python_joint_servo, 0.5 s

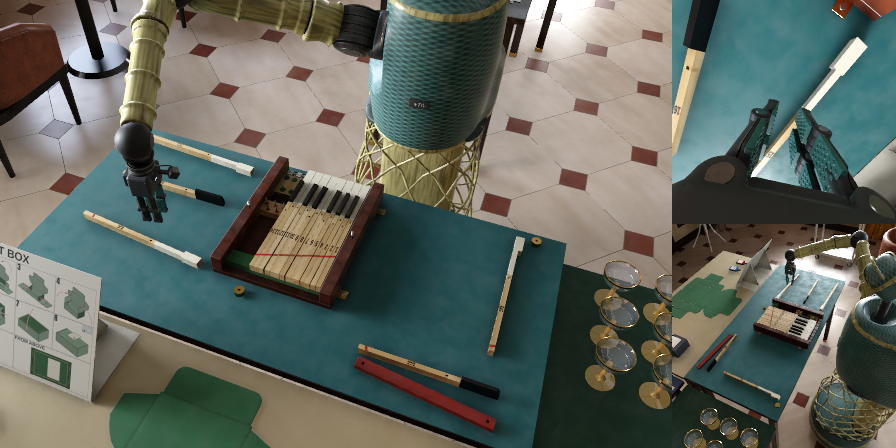R joints 136 65 28 95 -73 -71 99, 702 -584 899, 0 0 -100, 99 15 0, 26. Torso joints 587. Base. Camera 1642 158 2050, -66 -18 -73, -28 96 2
arm.servo_j([2.371, 1.139, 0.495, 1.662, -1.275, -1.237, 1.726])
arm.gripper.move(0.026)
torso.move(0.587)
base.move(0.000, 0.000, 0.000)

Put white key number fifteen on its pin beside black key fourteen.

arm.servo_j([2.295, 1.128, 0.473, 1.503, -1.233, -1.191, 1.895])
